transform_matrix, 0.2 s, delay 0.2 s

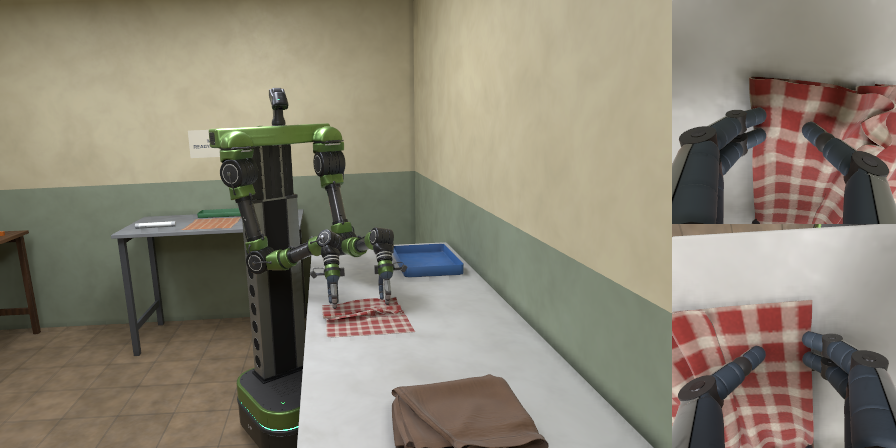R 495 -50 25, 0 2 -100, -87 50 1, 37, tips 0 -28 145, 12 27 147, -12 26 147. L 595 123 27, -1 1 -100, 87 -49 -1, 36, tips 0 27 145, 12 -26 146, -12 -25 146. Base. Camera 1992 -1003 709, -82 53 -21, 55 83 -4
right matrix: -0.496 -0.869 -0.004 0.495 -0.868 0.495 0.019 -0.050 -0.014 0.013 -1.000 0.025; gripper: 0.037; thumb: 0.000 -0.028 0.145; index: 0.012 0.027 0.147; middle: -0.012 0.026 0.147
left matrix: 0.492 0.871 -0.011 0.595 0.871 -0.492 0.006 0.123 0.000 -0.012 -1.000 0.027; gripper: 0.036; thumb: 0.000 0.027 0.145; index: 0.012 -0.026 0.146; middle: -0.012 -0.025 0.146
base: 0.000 0.000 0.000

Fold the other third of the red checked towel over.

right matrix: -0.501 -0.865 -0.006 0.493 -0.865 0.501 0.025 -0.049 -0.019 0.017 -1.000 0.015; thumb: 0.000 -0.027 0.146; middle: -0.012 0.027 0.147
left matrix: 0.499 0.866 -0.012 0.593 0.866 -0.499 0.006 0.123 -0.001 -0.014 -1.000 0.014; gripper: 0.037; index: 0.012 -0.026 0.147; middle: -0.012 -0.027 0.147
